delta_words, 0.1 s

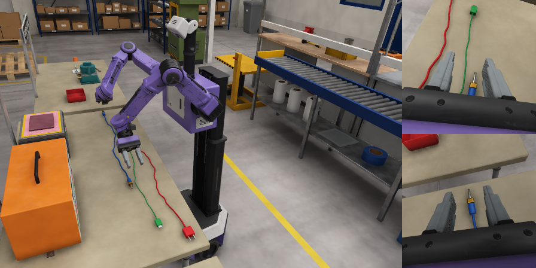R -570 759 1710, -31 59 74, 93 1 38, 46. L -249 758 1056, 41 56 -72, -87 -1 -50, 46. Base. Camera 871, 2 49 87, 100 -5 0

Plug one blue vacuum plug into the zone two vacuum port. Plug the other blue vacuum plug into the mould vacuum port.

R left 5 down 27 away 7 ccw 2 L left 31 down 28 away 11 tipaway 1 cw 5
